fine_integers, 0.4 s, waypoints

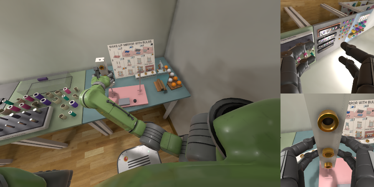R 576 77 1052, 92 -14 -37, -14 -99 1, 36, tips 18 -25 145, 18 27 145, -18 27 146, -18 -25 145. L 271 805 1119, 40 60 -69, -8 78 63, 56, tips 19 36 147, 18 -36 146, -18 -36 147, -18 35 147. Base. Camera 101 -17 1465, 55 -16 -82, -27 -96 0
57560,7686,105186,25228,-1773,17119,3587,1827,-2479,14514,1842,2708,14549,-1842,2749,14575,-1842,-2487,14493,27068,80548,111855,861,25571,9269,5559,1851,3587,14667,1842,-3572,14641,-1842,-3562,14666,-1842,3542,14669,0,0,0

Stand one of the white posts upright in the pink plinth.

57549,7724,96875,25278,-1655,17126,2125,1783,1838,11909,1942,-3275,9954,-1842,-3241,9781,-1842,3124,10392,27104,80574,111823,860,25570,9268,5585,1851,3602,14707,1842,-3603,14645,-1842,-3592,14670,-1842,3571,14672,42,19,0
